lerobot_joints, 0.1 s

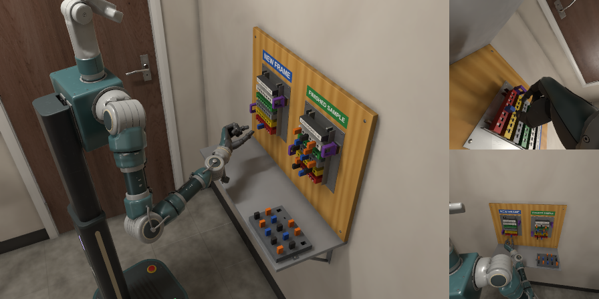R joints -14 22 -3 115 -55 14 -21, 525 -170 1081, 95 -19 24, 20 98 0, 10, tips 15 29 124, 16 65 125, 6 43 72, -10 41 62, -21 39 58. Torso joints 836. Base. Camera -281 -1131 1974, 46 64 -62, 80 -60 -3
{"j1.pos": -14.4, "j2.pos": 22.0, "j3.pos": -3.4, "j4.pos": 114.8, "j5.pos": -54.7, "j6.pos": 14.5, "j7.pos": -21.3, "grip.pos": 10, "thumb_x.pos": 15.0, "thumb_y.pos": 29.1, "thumb_z.pos": 124.5, "index_x.pos": 15.6, "index_y.pos": 65.1, "index_z.pos": 125.4, "middle_x.pos": 6.2, "middle_y.pos": 43.3, "middle_z.pos": 71.8, "ring_x.pos": -9.6, "ring_y.pos": 40.5, "ring_z.pos": 61.7, "little_x.pos": -21.2, "little_y.pos": 39.4, "little_z.pos": 58.2, "t1.pos": 836.4, "forward.pos": 0.0, "left.pos": 0.0, "turn_left.pos": 0.0}

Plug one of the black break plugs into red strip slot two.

{"j1.pos": -14.4, "j2.pos": 21.9, "j3.pos": -3.4, "j4.pos": 114.7, "j5.pos": -54.7, "j6.pos": 14.6, "j7.pos": -21.3, "grip.pos": 11, "thumb_x.pos": 15.0, "thumb_y.pos": 29.3, "thumb_z.pos": 124.5, "index_x.pos": 15.0, "index_y.pos": 65.0, "index_z.pos": 125.2, "middle_x.pos": 5.7, "middle_y.pos": 43.5, "middle_z.pos": 74.3, "ring_x.pos": -9.6, "ring_y.pos": 39.5, "ring_z.pos": 64.7, "little_x.pos": -20.9, "little_y.pos": 39.7, "little_z.pos": 58.4, "t1.pos": 836.4, "forward.pos": 0.2, "left.pos": -0.1, "turn_left.pos": 0.0}
